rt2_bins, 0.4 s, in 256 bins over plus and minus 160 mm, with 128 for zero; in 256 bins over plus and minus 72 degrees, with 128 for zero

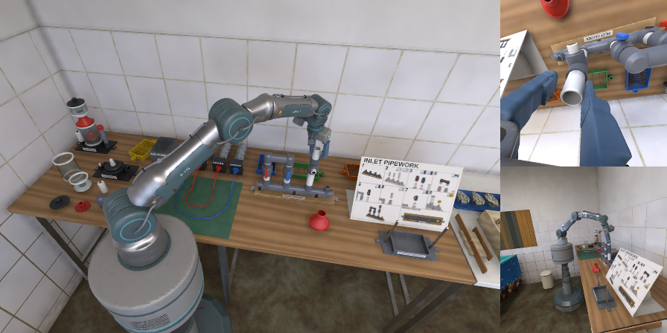R 335 -715 281, 14 -16 -98, 78 63 1, 43. Base. Camera -513 -248 1031, 72 -15 -68, -20 -98 1

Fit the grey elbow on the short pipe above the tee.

0 130 133 160 128 128 129 132 128 128 128
